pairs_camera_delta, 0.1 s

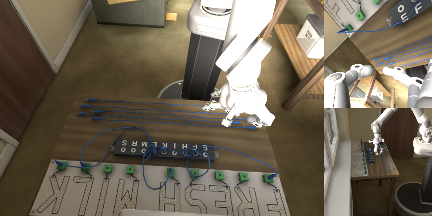R 260 30 595, 36 49 80, -72 -39 57, 22, tips 0 -24 158, 30 125 157, 0 22 160, -30 124 157. Base. Camera 645, 2 -58 -82

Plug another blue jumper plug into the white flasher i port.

position x=+27 y=-3 z=+16 rotation rx=+11.2 ry=+7.7 rz=+6.4 grip=-1 thumb thumb_x=+0 thumb_y=+0 thumb_z=+1 index index_x=+0 index_y=+0 index_z=+0 middle middle_x=+0 middle_y=+1 middle_z=+0 ring ring_x=+0 ring_y=+0 ring_z=+0 | base forward=+0 left=+0 turn_left=+0.0
